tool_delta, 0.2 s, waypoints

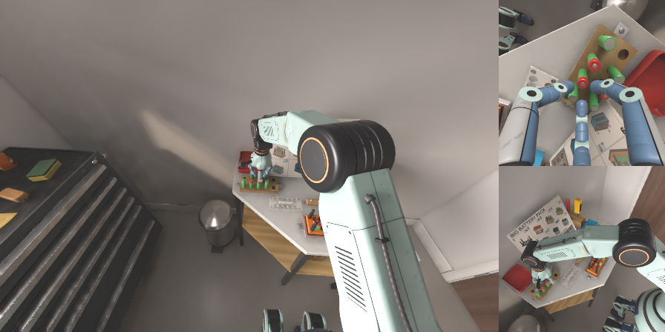R 48 581 489, 0 100 -1, 7 1 100, 26, tips 0 -21 146, 19 11 147, -18 10 146. Base. Camera 681, 0 72 69, 100 0 0

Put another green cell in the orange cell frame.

R501501524499501500501t500501500i500500500m501500500
